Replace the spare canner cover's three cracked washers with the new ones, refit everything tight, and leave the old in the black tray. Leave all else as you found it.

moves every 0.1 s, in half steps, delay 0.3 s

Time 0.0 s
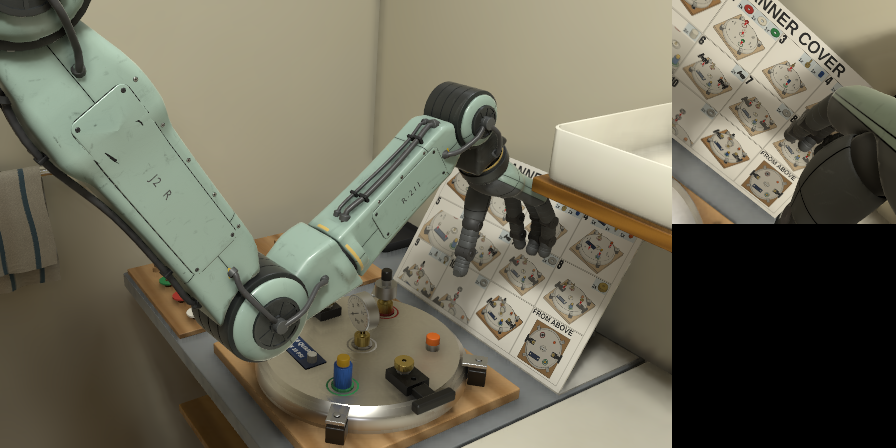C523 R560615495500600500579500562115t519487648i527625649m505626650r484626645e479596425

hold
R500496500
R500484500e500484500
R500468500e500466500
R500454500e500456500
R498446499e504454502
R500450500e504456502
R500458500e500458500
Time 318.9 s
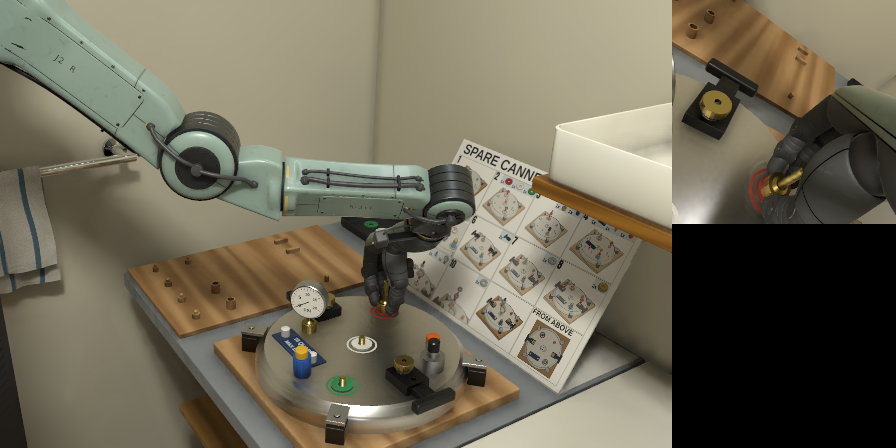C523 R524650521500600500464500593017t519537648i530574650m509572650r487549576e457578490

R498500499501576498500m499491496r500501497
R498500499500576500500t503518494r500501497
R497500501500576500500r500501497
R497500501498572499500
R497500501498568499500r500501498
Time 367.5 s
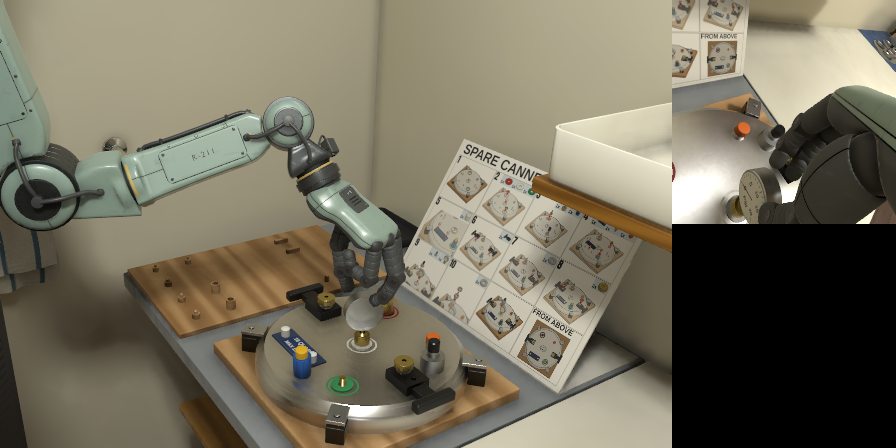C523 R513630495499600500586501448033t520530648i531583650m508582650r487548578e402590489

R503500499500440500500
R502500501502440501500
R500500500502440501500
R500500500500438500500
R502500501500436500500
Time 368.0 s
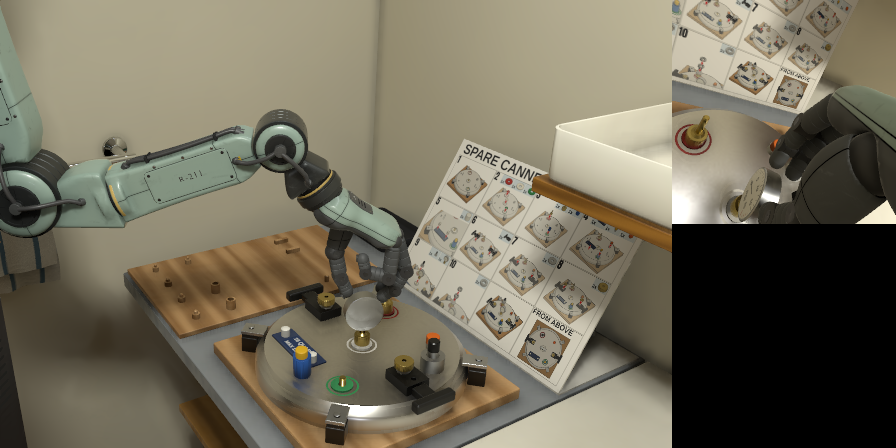C523 R514630496500600499599500511033t520530648i531583650m508582650r487548579e401591485

R502500501502432501500
R502500501502428501500
R502500501500422500500
R499500502499418502500
R499502502501418503500
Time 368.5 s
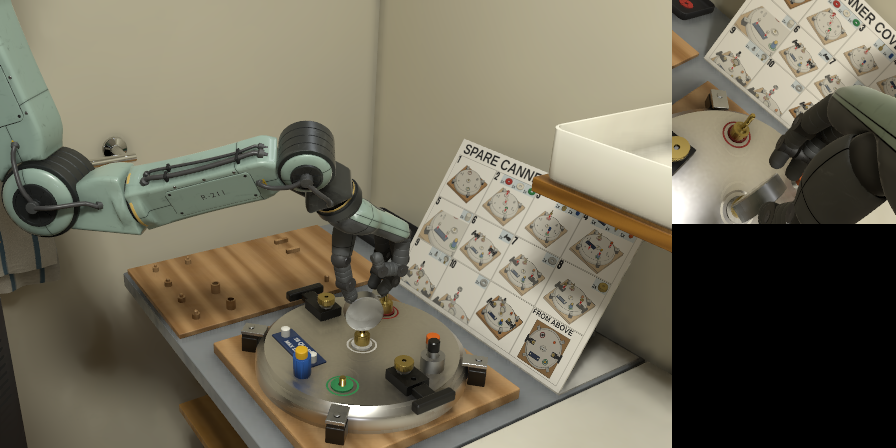C523 R514630496500600500575500566033t520530648i531583650m508582650r487548579e411588482

R499504502501418503500
R500510500499426502500
R499518502499442502500
R499522502499460502500
R499520502500476500500
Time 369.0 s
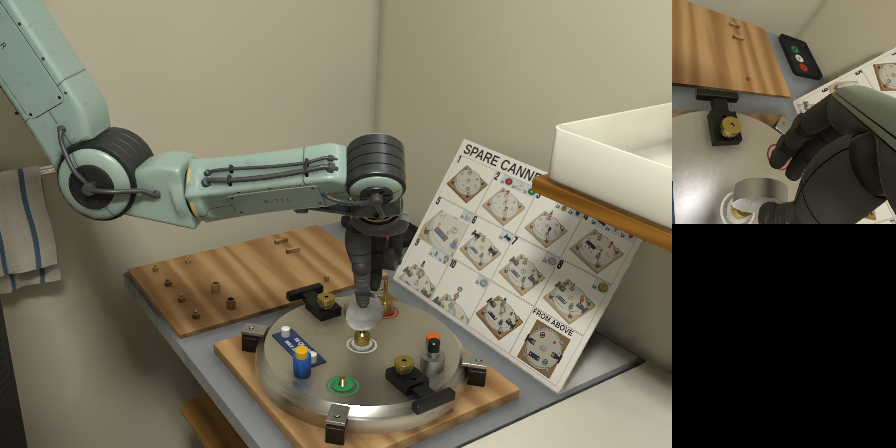C523 R514630496500600500516500599033t520530648i531583650m508582650r487548579e432579478

R497512501500490500500
hold
hold
R500500500500500500500t500499500i500499500m500499500
Rt500503500i500496500m500496500
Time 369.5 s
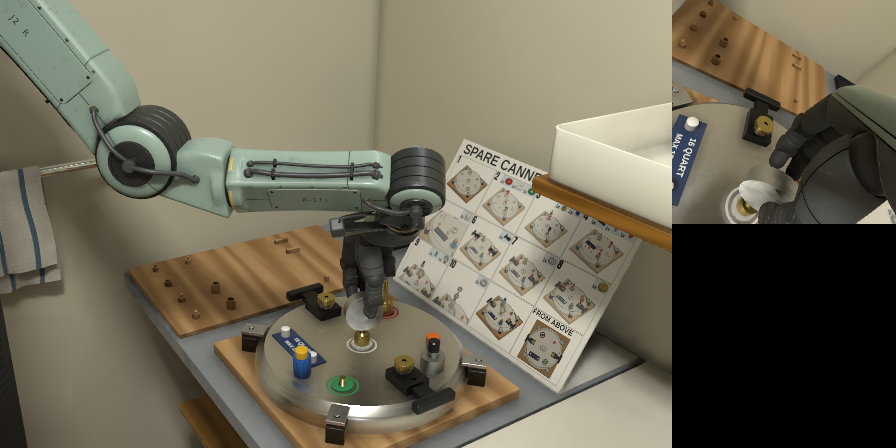C523 R514635497500600500474500597033t520530648i531583650m508582650r487548579e441573478

Rt500504500i500495500m500495500
Ri500495500m500494500
R500500500500502500500t500503500i500495500m500494500
Rt500503500i500494500m500494500
R500500500500504500500t500503501i500494500m500494500
R500500500500506500500t500504501i500494500m500494500
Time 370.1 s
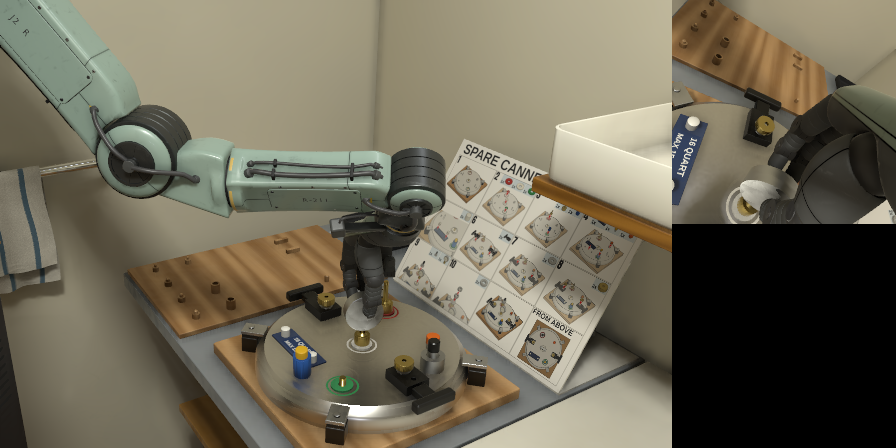C523 R514635497500600500474500597025t520533648i531578650m508577650r487548579e442573478

R501500498500510500500t500502499i499498499m500498499
R501500498500520500500t500508497i499496498m499496497r500501498
R501500498500534500500t501514495i498494497m499493496r500500496
R501500498500550500500t502514496m499492496
R499500497500562500500t502515496i499493498m499491497r500500497
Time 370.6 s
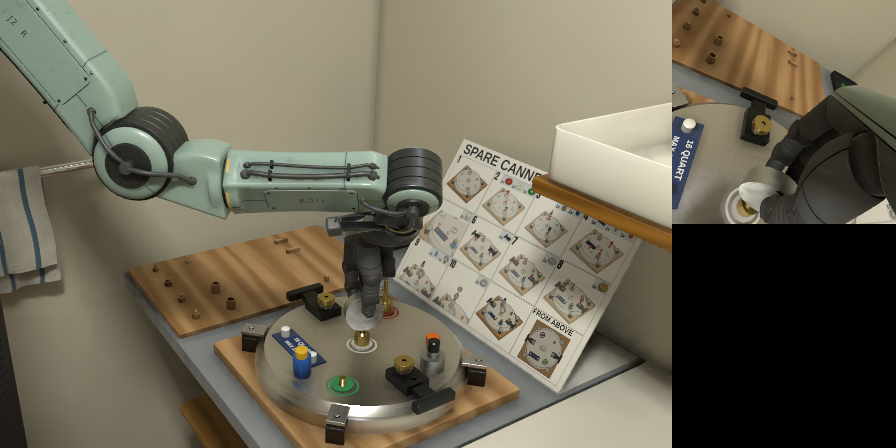C523 R514635497500600500479500598017t520535649i531572651m509571651r487548579e440574478

R499498497498574499500r500500497
R499500497498580499500t502514496i499492498r500500497
R499500497501580498500m500491496r500501497
R497500496501578498500r500501497
R497500496498572499500
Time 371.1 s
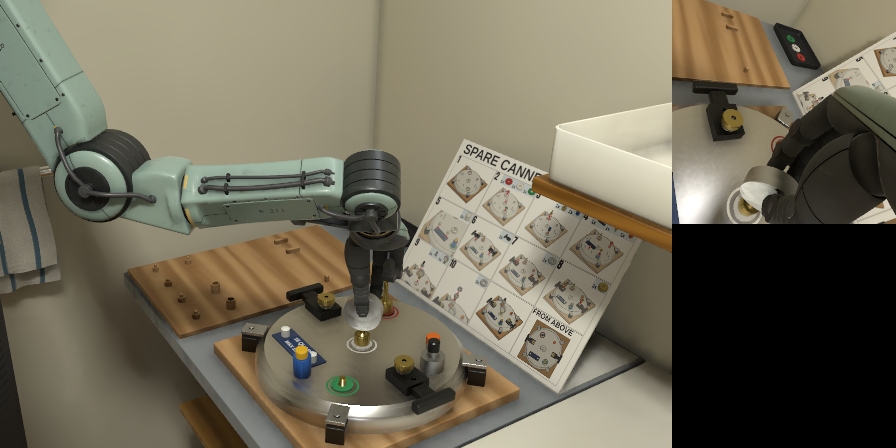C523 R514635497499600500530501595015t520537648i531572650m508571650r487548574e426582478

R497500496498568499500r500501497
R496500498498566499500
R496500498498562499500
R496500498500560500500t501514496r500502499
R496500498500558500500
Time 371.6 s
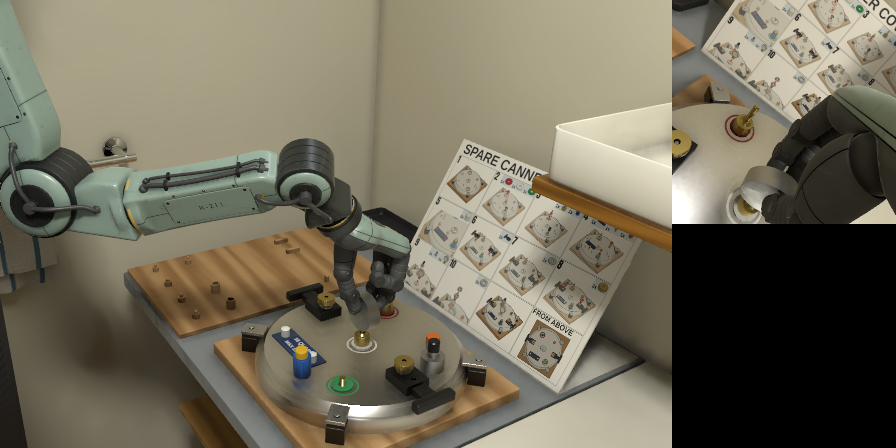C523 R514635496500600501585500552015t520537648i531571650m508571650r487550570e406590483

R496500498497558501500
R496500500497558501500
R496500500497558501500
R496500500499558502500
R496500500499560502500
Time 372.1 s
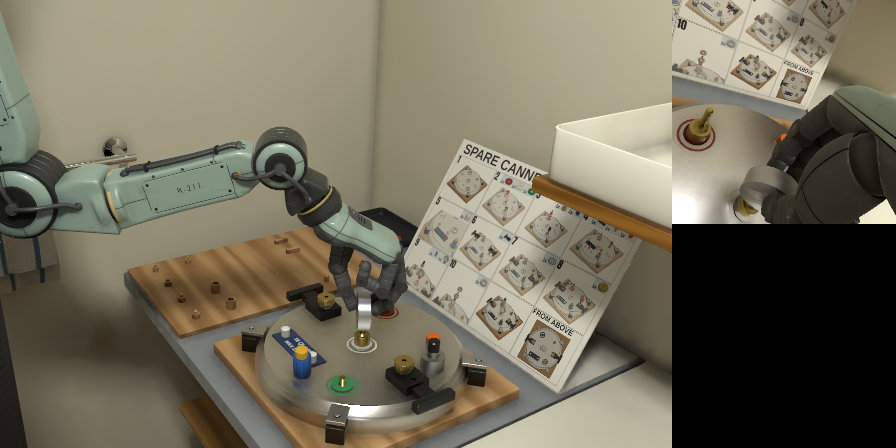C523 R514635496500600501600500498015t520537648i531571650m508571650r487552567e399591486

R496500500499564502500
R495500502499568502500
R495500502499572502500
R495500502499574502500
R496500503498570504500
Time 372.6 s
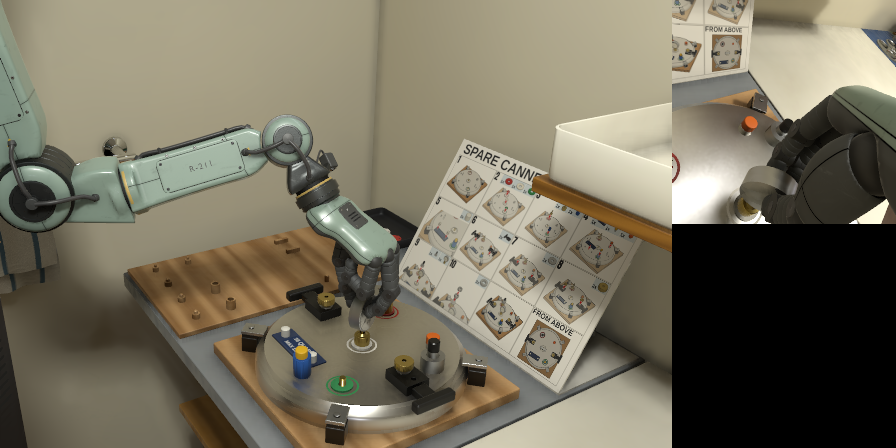C523 R514635495501600501582500443015t520537648i531571650m509571650r487552567e403590490

R496500503498564504500
R496500503501548503500
R496500503501530503500
R496500503499516502500
hold
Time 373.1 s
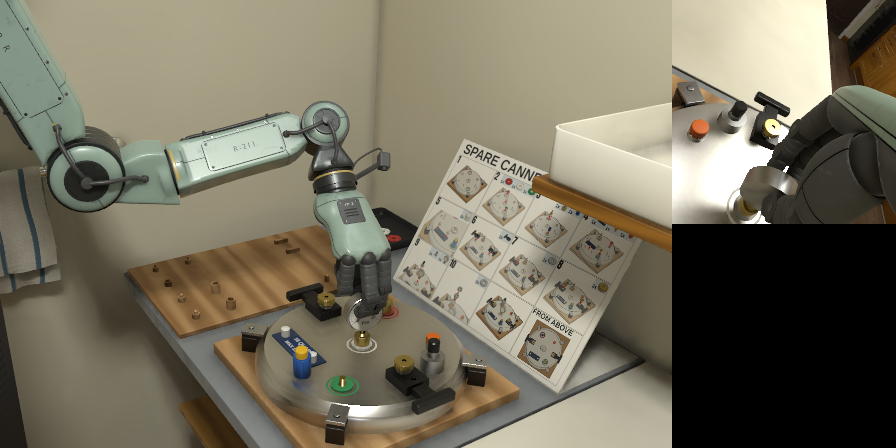C523 R513635496501600500530500405015t520537648i531571650m509571650r487552567e418585497

hold
R500498500t501512497i499494498m499492497
R500496500502498501500t500505499i500497499m500497499
R500492500502496501500t500500499i500501500m500501500
R500484500500492500500t500500499
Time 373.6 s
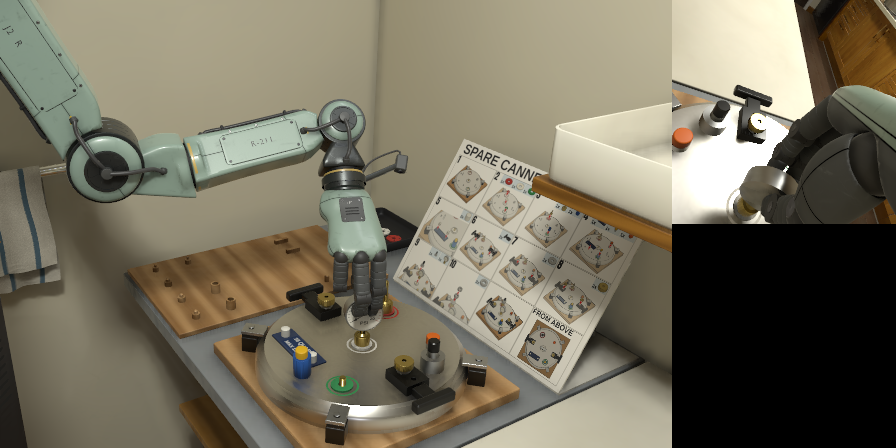C523 R513635496501600499515499401015t520537648i531571650m509571650r487552567e422583498

R500476500500482500500t500499500i500501500m500501500
R500476500500468500500
R500482500500446500500t500498501i500502500m500502500
R498492499500430500500t500495500i499506499m500507499r500499502
R499498497500424500500t500494500i499508500m500509500r500497507
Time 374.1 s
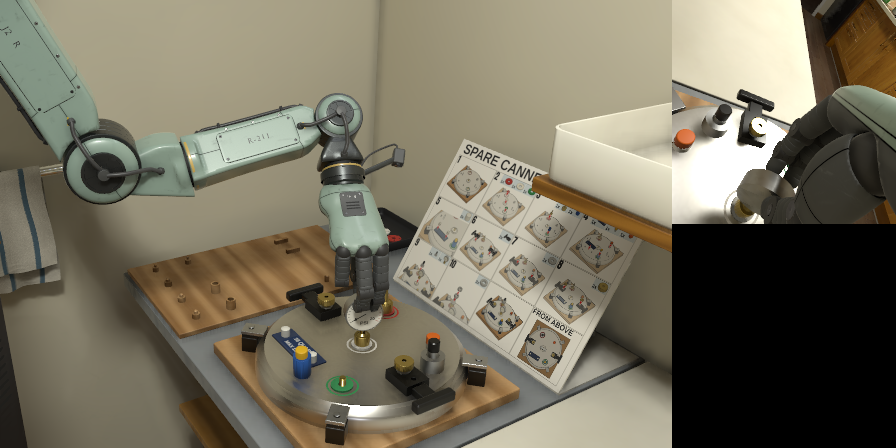C523 R513632496500600500523500403019t520535648i531574650m508573650r487552567e420584498

R501500498500424500500t500496500m500507500r500497508
R501500498501428498500t500499500i500503500r500498508
R503500499501432498500t500501500
R502500501501434498500r500500503
R500500500501438498500r500500502
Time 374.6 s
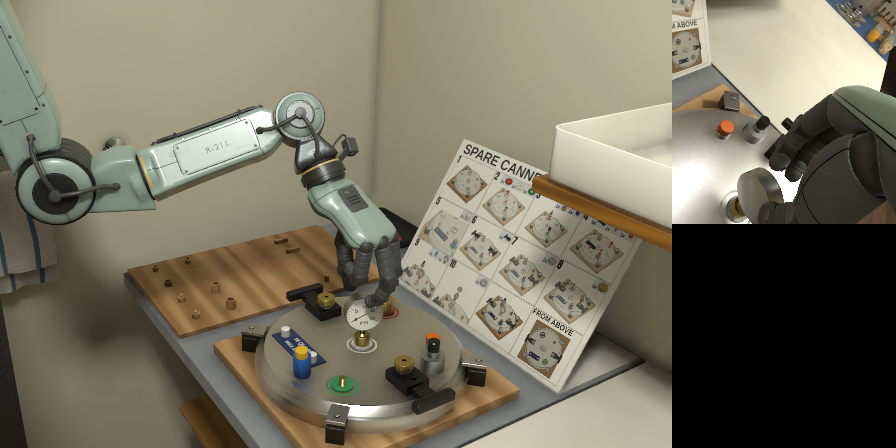C523 R513630495499600500575501434033t520529649i530581650m509581650r487549574e406589491

R500500500501440498500
R500502500502440501500
R503502499502440501500
R503500499500442500500
R500500500500440500500
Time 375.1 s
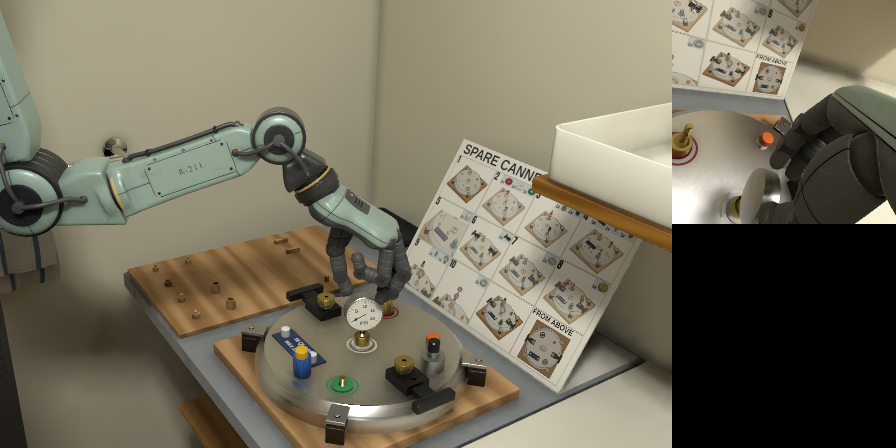C523 R514630496500600500600500490033t520530649i530582650m509582650r487548579e399591486

R499500502502438501500
R502500501502434501500
R502500501500430500500
R502500501500426500500
R502500501502422501500
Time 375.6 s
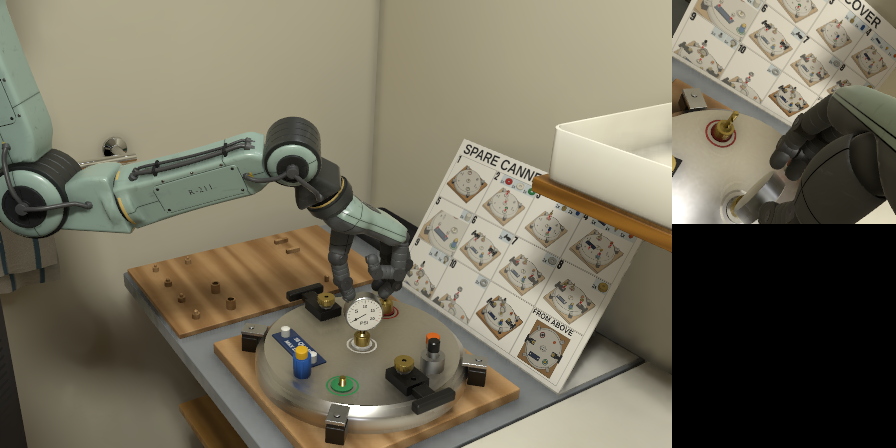C523 R514630496500600500589500546033t520530649i530582650m509582650r487548580e405590483

R501500503501418503500
R499502502499418502500
R499504502499418502500
R499512502499430502500
R499520502501446503500
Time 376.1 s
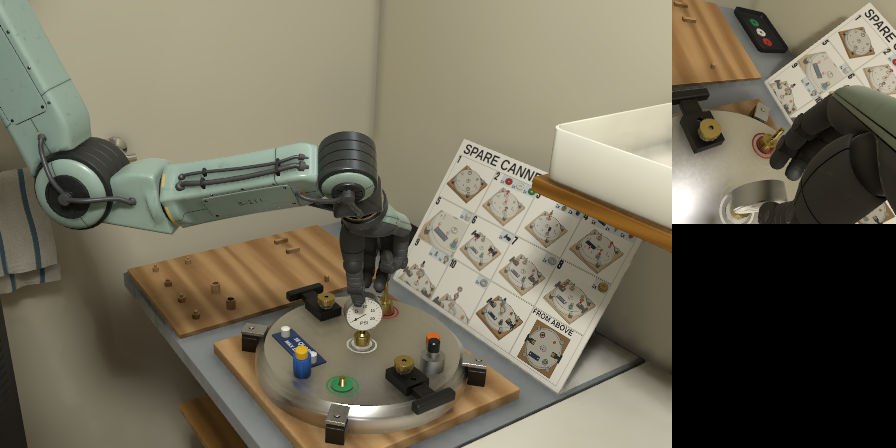C523 R514630496500600500536500593033t520530649i530582650m509582650r487548580e424583479

R499522502499464502500
R499518502500480500500
R497510501500490500500
R498504499
hold
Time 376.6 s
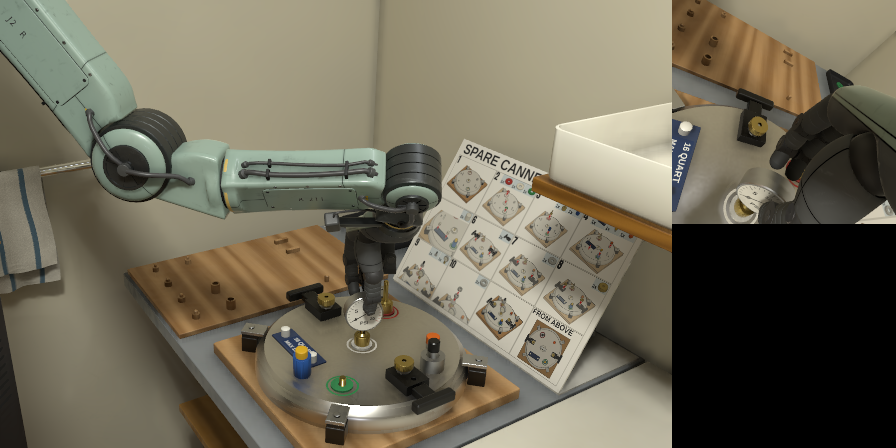C523 R514633497500600500480500598033t520530649i530582650m509582650r487548580e441574478

hold
Ri500499500m500498500
R500500500500502500500t500504500i500496500m500495500
Rt500505500i500495500m500494500
R500500500500502500500i500495500m500494500
Rt500504500i500495500m500494500
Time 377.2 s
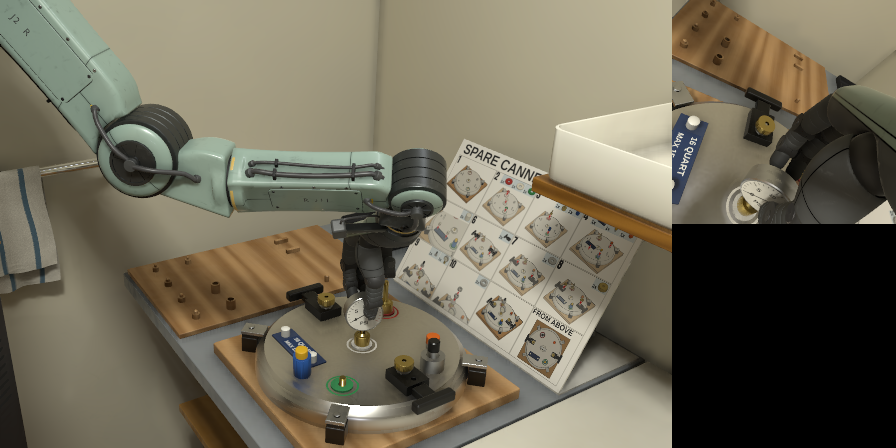C523 R514635497500600500474500597032t520530649i530582650m509581650r487548580e442573478

R500500500500502500500t500504500i500495500m500494500
R500500500500506500500t500499500i500495500m500494500
R498500499500510500500i500499500m500497500
R498500499500520500500t500508498i500497499m499496498r500500499
R501500498500534500500t501516496i499493498m499493496r500500496
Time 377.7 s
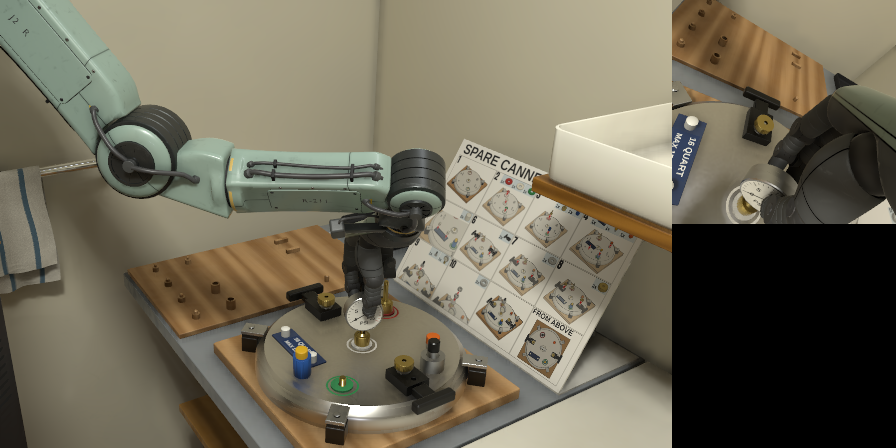C523 R514635497500600500476500597018t520536649i531574650m509572651r487548580e442573478

R501500498500550500500t502521494i498491497m499490495
R499500497500562500500m499489495r500500496
R499500497500568500500t502520494i499491497m499488495r500500497
R499500497498568499500r500500497
R499500497498568499500r500501497
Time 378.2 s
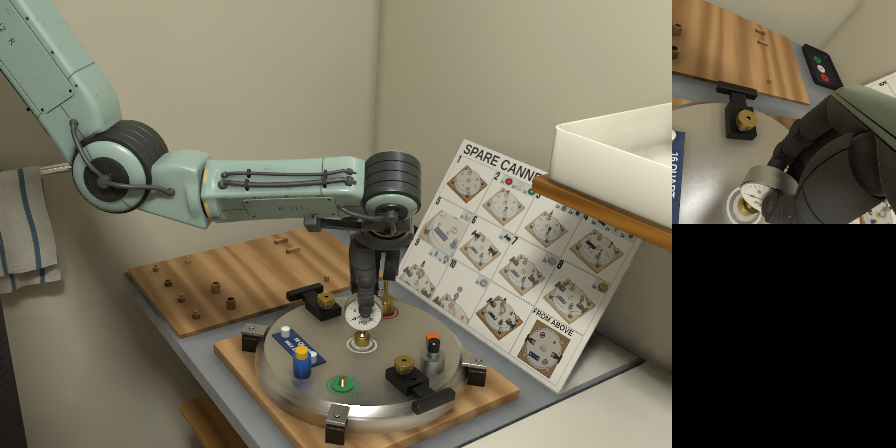C523 R514636497499600500508500600015t520538648i530572650m508571650r487548576e434578478

R499500497501568498500
R497500496501568498500r500501497
R497500496498566499500
R498500499498564499500r500501497
R497500496498558499500
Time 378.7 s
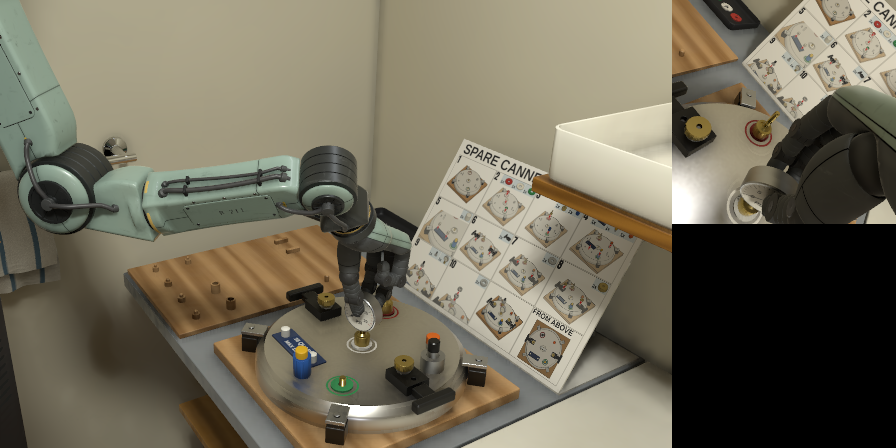C523 R514636496499600501567500574014t519538648i531572650m508571651r487549571e415587480

R497500496498544499500
R499500497500530500500t505519494m499485493r500501499
hold
R497500496497504501500
R497500496497502501500t508519494
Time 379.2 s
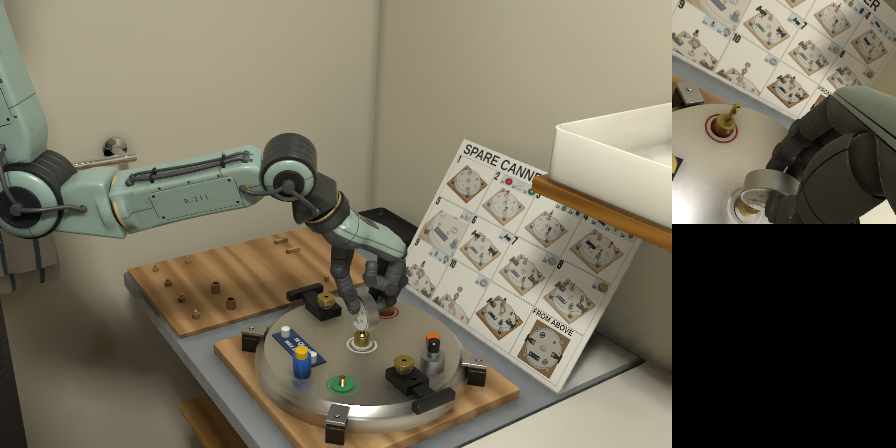C523 R514636496500600501595500532014t516538648i531570649m509573651r487551568e402591484

hold
R498500499500500500500
hold
hold
Rt509520494
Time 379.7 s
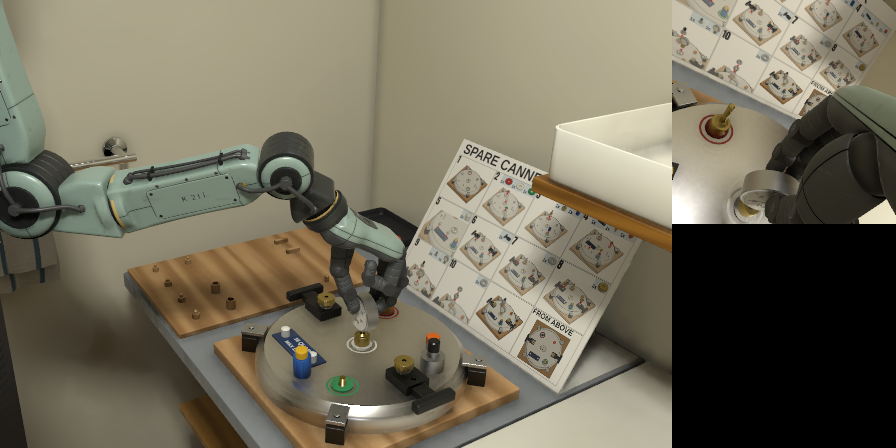C523 R514635496501600501596499528014t516538648i531570649m509573651r487551567e401591484

R500500500500500500500
hold
hold
hold
Rt509519494i498494498
R498500499499502502500t505509498i499497499m499493497
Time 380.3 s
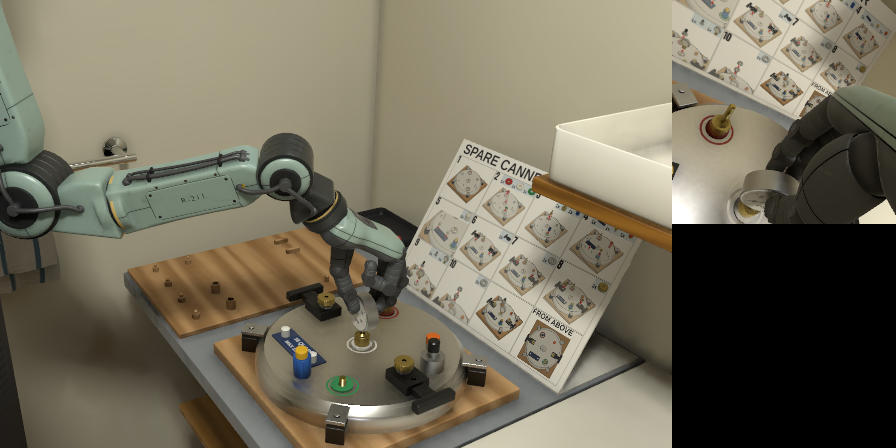C523 R514636496501600501596499529014t517538648i531569649m509573651r487551567e401591484

R497500496499504502500t500499500i501500500m500500501
R497494496499504502500i501500500m500501500
R497488496i500501500
R498476499t500499500m500499499
R498464499t500498500i499501500m500500499
R496458498t500495500i500506500m500504499r500499501
R494458494t502493500i500510500m499508499r500498506
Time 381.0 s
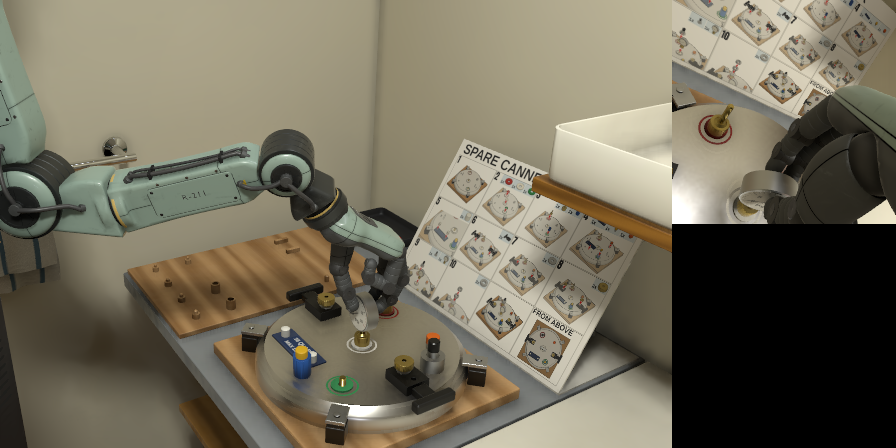C523 R514634496500600500596500528018t517536648i531572650m509576652r487551567e401591484

R483470484500504500500t502495500m499506499r500497508
R469486472500506500500t502498500m499502499r500498508
R452508459499506502500r500500506
R439526445499508502500
R436542441500510500500r500500502
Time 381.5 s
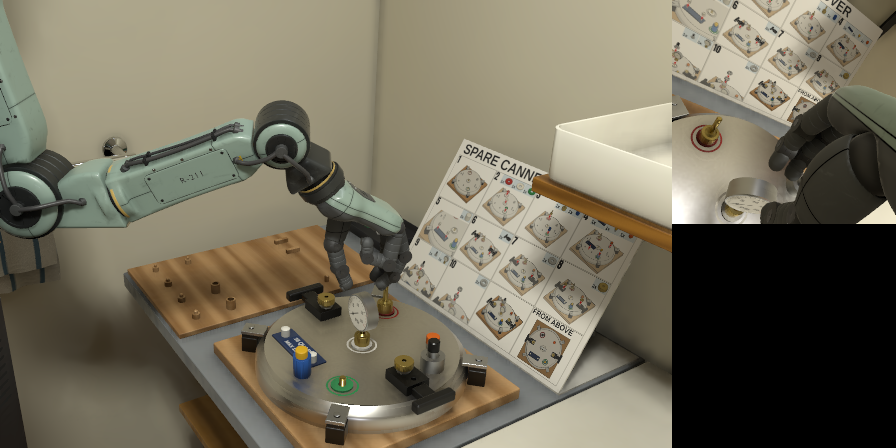C523 R512625494500600500596500526033t518530648i531581650m509583650r487549573e401591484

R439548445500510500500
R450544458500508500500r500500501
R465536468499506502500
R481526481
R492514494
